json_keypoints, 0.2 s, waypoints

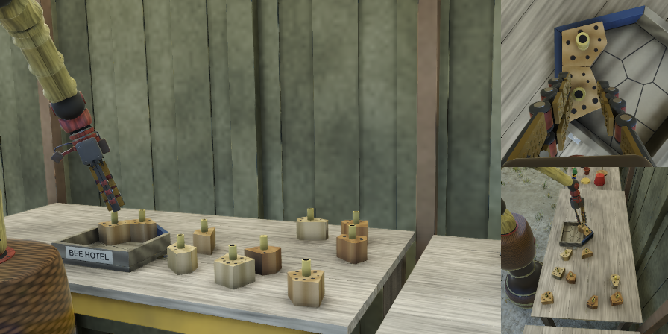R 598 6 120, 16 -30 -94, -88 -48 1, 32. Camera -735 -701 416, 96 24 -15, 24 -97 -3
{"arm": {"points": [579.3, 43.0, 232.3, 620.7, 18.9, 119.3, 575.5, -5.9, 119.8]}}

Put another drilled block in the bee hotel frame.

{"arm": {"points": [565.6, 0.5, 248.1, 606.8, -23.7, 135.0, 561.5, -48.4, 135.5]}}
